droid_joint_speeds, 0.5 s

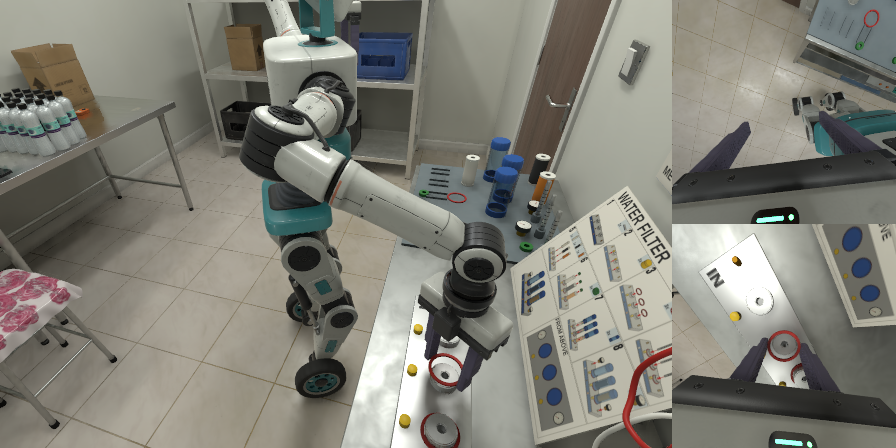R joints 67 119 -92 92 -79 68 -54, 158 -679 74, 0 0 -100, 40 -92 0, 60. L joints 22 126 21 127 -35 99 -138, 224 298 377, 0 0 -100, 0 -100 0, 128. Torso joints 385. Base. Camera -80 -976 633, 15 79 -59, 98 -20 -3

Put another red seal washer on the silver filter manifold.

[0.00, -0.02, -0.04, -0.02, 0.00, -0.04, -0.01, 0.61, 0.00, 0.00, 0.00, 0.00, 0.00, 0.00, 0.00, 0.00, 0.000, 0.000, 0.000, 0.000]
